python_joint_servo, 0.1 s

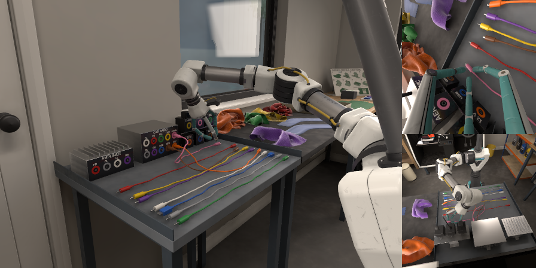R joints 137 26 -112 54 -101 108 107, 784 -344 46, 1 -59 -81, -1 81 -59, 21, tips 0 -17 199, 14 9 200, -15 9 199. Torso joints 99. Base. Camera 87 522 357, 64 -72 -26, -75 -66 0
arm.servo_j([2.385, 0.451, -1.949, 0.938, -1.763, 1.883, 1.872])
arm.gripper.move(0.021)
arm.move_thumb(0.000, -0.017, 0.199)
arm.move_index(0.014, 0.009, 0.200)
arm.move_middle(-0.015, 0.009, 0.199)
torso.move(0.099)
base.move(0.000, 0.000, 0.000)

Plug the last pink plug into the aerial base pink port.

arm.servo_j([2.366, 0.483, -1.959, 0.938, -1.778, 1.856, 1.865])
arm.move_index(0.015, 0.009, 0.200)
